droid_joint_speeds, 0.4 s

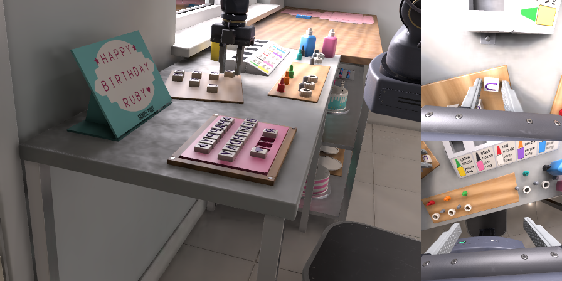R joints -27 13 4 105 -19 73 38, 365 -96 269, 0 0 -100, 0 -100 0, 110. L joints -3 53 8 86 -35 49 -50, 531 132 26, 0 0 -100, -99 -12 0, 35. Torso joints 491. Camera 16 1236 322, 42 -82 -39, -88 -48 6

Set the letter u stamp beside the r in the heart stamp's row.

[0.00, 0.00, 0.00, 0.00, 0.00, 0.00, 0.00, 0.00, -0.01, -0.01, -0.01, 0.02, -0.01, -0.02, 0.01, 0.86, 0.000]
